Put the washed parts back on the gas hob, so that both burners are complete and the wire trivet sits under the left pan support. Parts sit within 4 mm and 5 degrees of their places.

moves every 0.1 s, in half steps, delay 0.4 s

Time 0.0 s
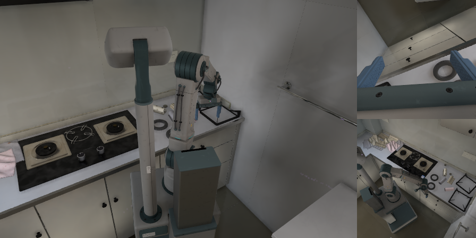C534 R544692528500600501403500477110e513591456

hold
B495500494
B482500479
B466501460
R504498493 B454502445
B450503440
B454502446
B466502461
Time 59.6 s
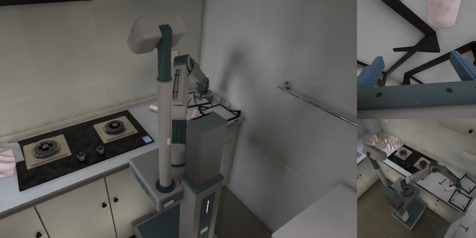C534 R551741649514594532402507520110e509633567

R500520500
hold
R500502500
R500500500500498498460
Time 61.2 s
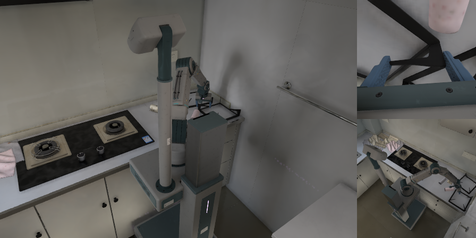C534 R552746650512594532402506520085e512637569

hold
R497480497500500494500
R489462495
R464458487
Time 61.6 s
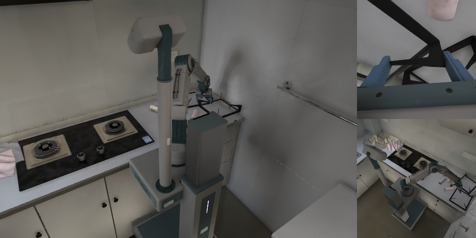C534 R552738650512594533402506520085e510632567

R438470478
R412482471
R399488466
R394494463e423474472
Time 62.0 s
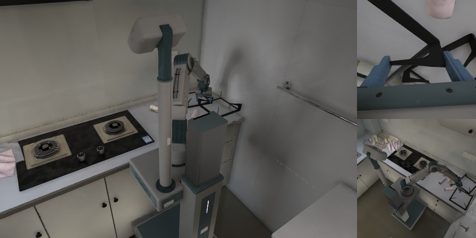C534 R551735650513594533402506520085e509630565

R394496463e423480470
R395496465e424484468
R395496465e424488468
R395496465e422492466
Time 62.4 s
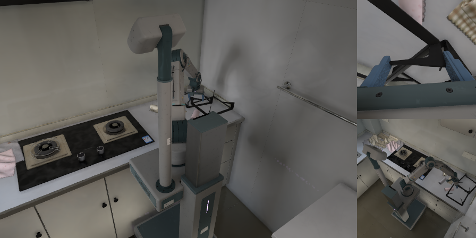C534 R534731644513594533402507520085e497623560

R396498463e423496464
R394498463e423498462
R395498465e424502460
R395498465e424506458
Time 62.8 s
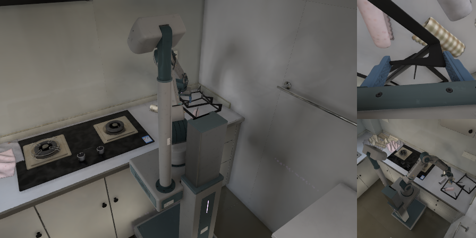C534 R511730637513594533402507520085e482619553

R396498463e425510454
R395496465e427512453
R395496465e429516453
R395498465e432518452
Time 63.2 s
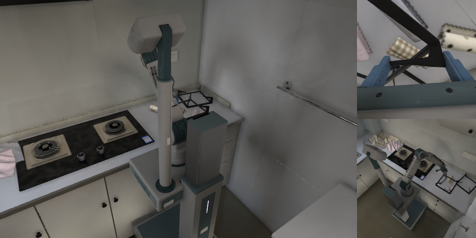C534 R488730629513594533402506521085e467617544

R395498465499498496500e434520452
R397496466e438524451
R397496466e440526452
R395498465e444528453
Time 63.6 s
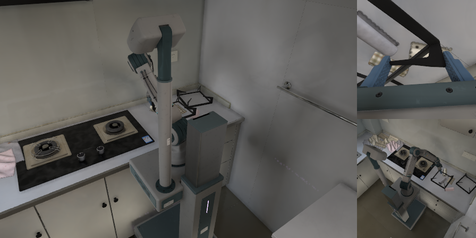C534 R465730622513594533402506521085e453619535

R395498465e447530456
R397498468e451534457
R397496468500498494500
R395496465
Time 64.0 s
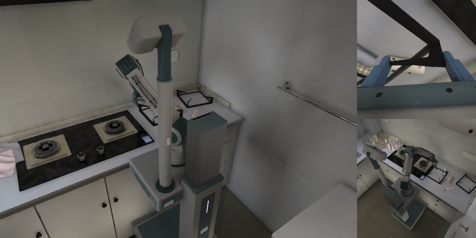C534 R442730615513594532402506520085e441623524

R395496467
R397496468500500498500
R397496468
R395498467
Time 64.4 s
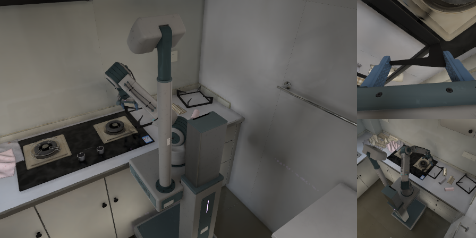C534 R419730607513594532402507520085e431629515

R397500468
R399510468
R408522472
R441542481
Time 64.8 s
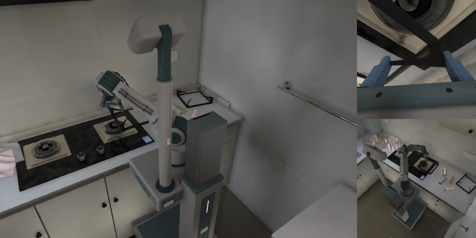C534 R396730600513594532402507521085e424637509

R475556492e481550501
R497550497
R502536499
R502516499
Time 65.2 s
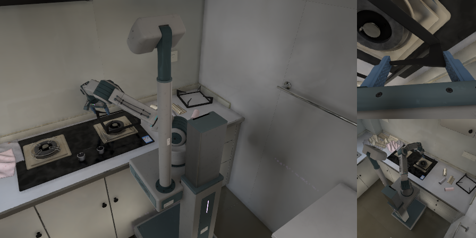C534 R374733593513594532402507521085e418648508

R504502499
hold
R504494499500500494500
hold
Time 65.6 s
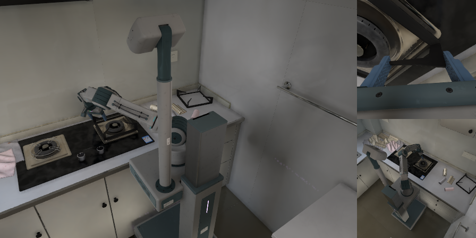C534 R370744592512594533402506520085e415656509

hold
hold
hold
hold
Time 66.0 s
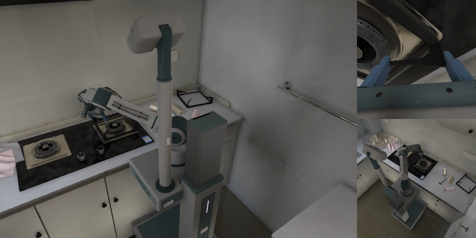C534 R371745592513594533402507520085e415657509

R503494497500500494500
hold
R502496499
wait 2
R501500496497500497500
R498506491496498499500
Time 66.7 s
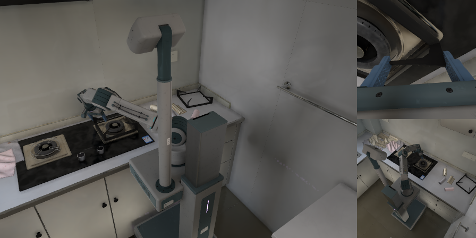C534 R371745591514593533402507520085e414657508

R498510493
R501508496
R502504499
hold
hold
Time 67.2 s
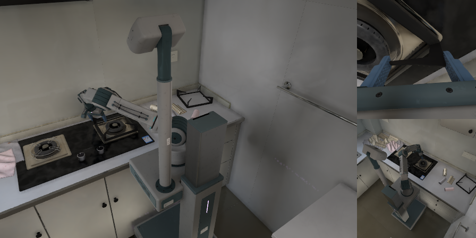C534 R370746591512594532402506519085e415657509

R504500499500500502510
R504500501500500502507
hold
hold
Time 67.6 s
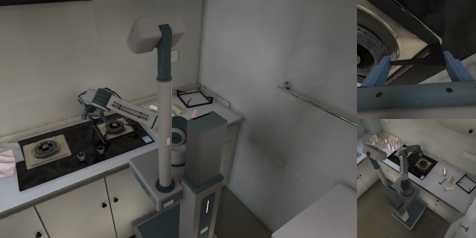C534 R370748591512594532402506519085e414658509

hold
R500498498
hold
hold
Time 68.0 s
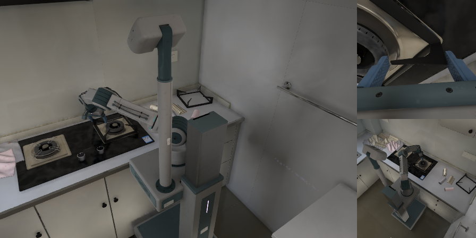C534 R371748591511594532402505519092e415657509

hold
hold
hold
R500500502
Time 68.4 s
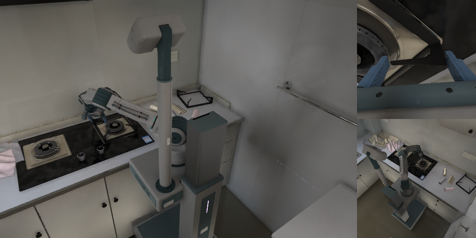C534 R370748590511594532402505519092e414657509

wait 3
R500478500
R505454503500500500518
R528436513502502500500
R556438525
R577456536502502500500
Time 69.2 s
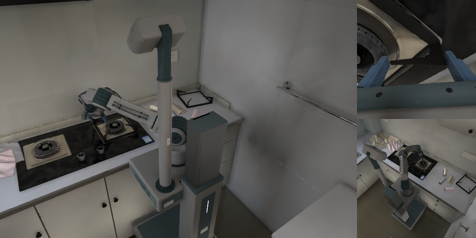C534 R370748591511594532402505519092e414657509

R593478547504502501500
R601494550504502499500e521466514
R601500548504502499500
R599504548504504501500
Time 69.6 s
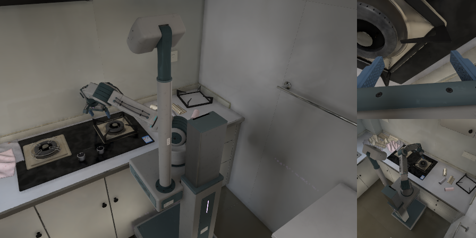C534 R376736593511594532402505520110e418648508

R601504548504504501500
R601502548504502501500
R599502548506502501500
R599502548506504501500
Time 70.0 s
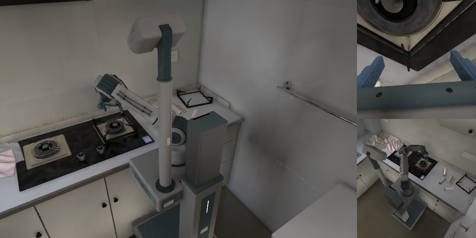C534 R396734604512593535402504521110e423639511

R599504550504504499500
R599502550504502499500
R599502548504502501500
R601502548504504501500
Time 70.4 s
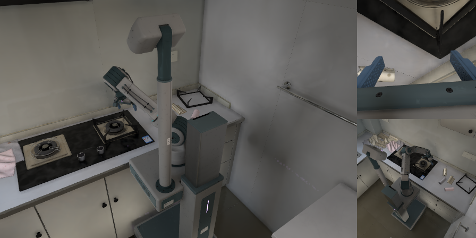C534 R418734615511592538403502524110e430633520

R599502550504504501500
R599504550504502501500
R599502550506502501500
R599502550506504501500
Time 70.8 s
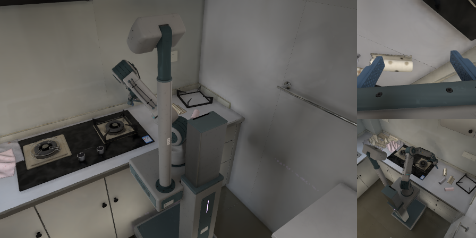C534 R440735625512591541403501526110e439629530

R599502550504504501500
R599502550504502501500
R601502550506502500500
R599502550506502500500
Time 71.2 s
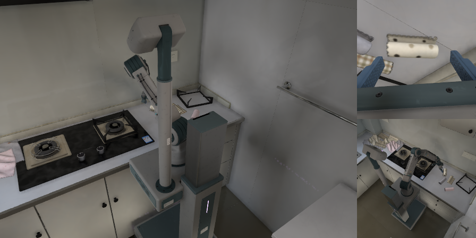C534 R461736636512589543404500528110e451627542

R599502550504502501500
R601502550504504501500
R601502550506504501500e567520538
R597502549506502501500
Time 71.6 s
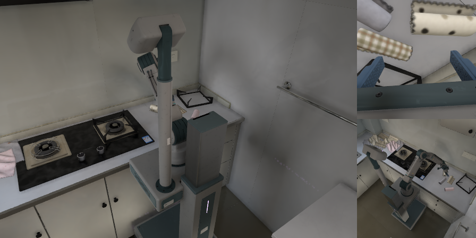C534 R483736647513588546405498530110e465627553

R599502550504502501500
R601502550504504499500
R601502550506504500500
R599502550506502501500
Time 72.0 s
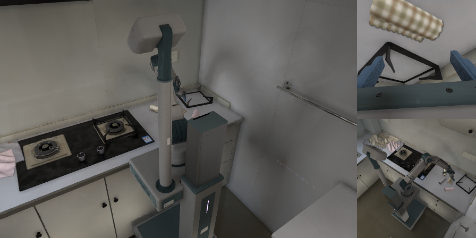C534 R504737658514586548405497532110e480631562

R603502549506502501500
R603504551506504500500
R599502550
R595504547504502501500
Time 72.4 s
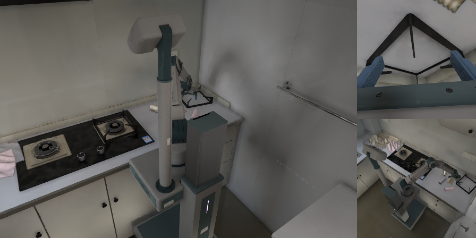C534 R525737669515585551406496534110e495637569

R590506544506502501500
R568510534
R542512521502502499500
R520508509
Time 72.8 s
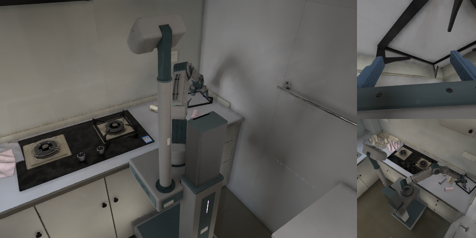C534 R547738679516583553407495536110e510648575

hold
R500500500502500500500
hold
hold
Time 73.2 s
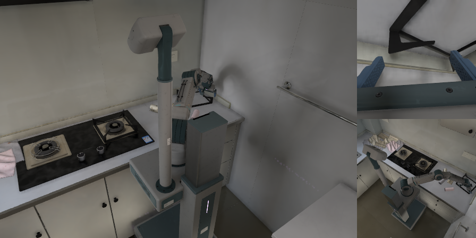C534 R562740686516582555407493537110e521661578

R501510502
R503524505500500498500
R503536503
R501536502
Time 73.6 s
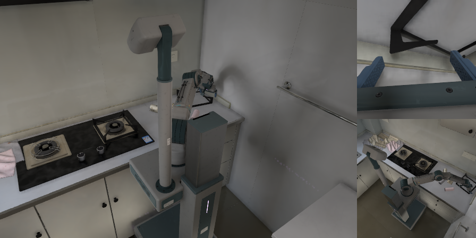C534 R563741687516582555407493537110e521661578

R500528500
R500520500
R500508500
hold
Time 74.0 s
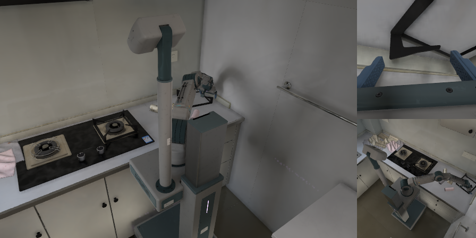C534 R563745688517581556407494537110e522665579

hold
R500500500500500500460
R500500500500500500460
R500500500500500500460
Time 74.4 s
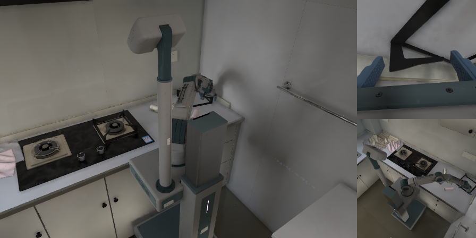C534 R563750688517581556407494537110e522668579

R500500500500500500490
R500498500500500500490
R500488500500500500490
R500474500
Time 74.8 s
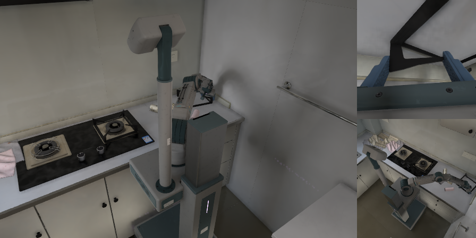C534 R563750688517581556407494537085e522668579

R500454500
R498442501
R498444500504500507500
R498456500
R498474500
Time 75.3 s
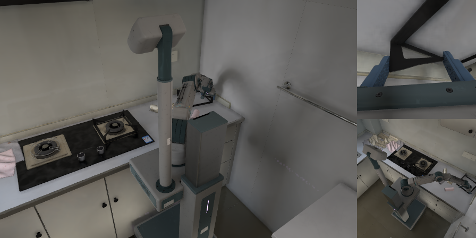C534 R563747688518582555407496537085e521667579

hold
hold
hold
R499478498503500505500
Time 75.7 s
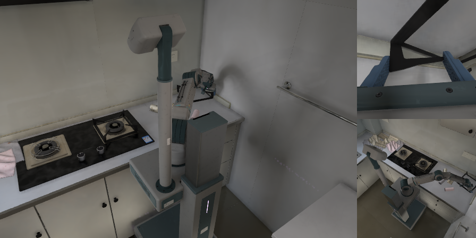C534 R563738688517582555407495537085e521661578

R495460497
R476444490505494505500
R452446477503486505500
R424456464502478507500
R405472453502472507500
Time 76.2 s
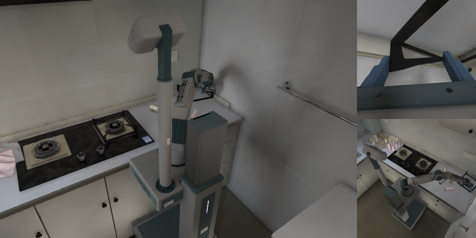C534 R563736688517582555407495537085e521660578

R396486447501468504500
R394492446501468504500
R394496446501468504500
R394496446500470506500
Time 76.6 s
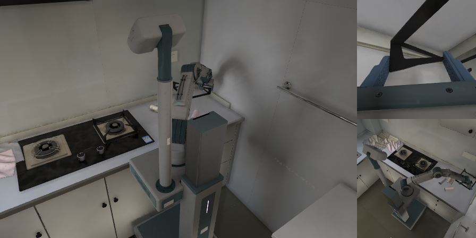C534 R555727683511581557404494528085e519646573

R395496444500468506500
R396496445500468506500
R396496445500468506500
R396496445499468506500
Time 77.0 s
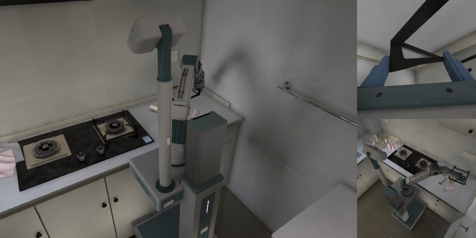C534 R533725672498581559400494504085e518631564

R396498445499468504500
R396496445499470504500e487482486
R397498443499470506500e484484490
R397496443499470506500e492488490
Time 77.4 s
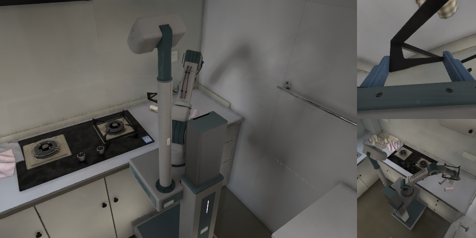C534 R511725661484581557402494480085e520623558

R401498444499472506500e496492493
R399496443499474506500e491494496
R397496443497474505500e486496497
R399496443497474503500e482498499
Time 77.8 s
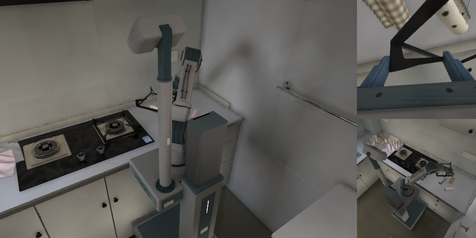C534 R488725649471581551409494458085e518618554

R401496444497474503500e479498501
R401496444497476503500e475498502
R399496441495478505500e470500503
R401496442497478505500e466500504
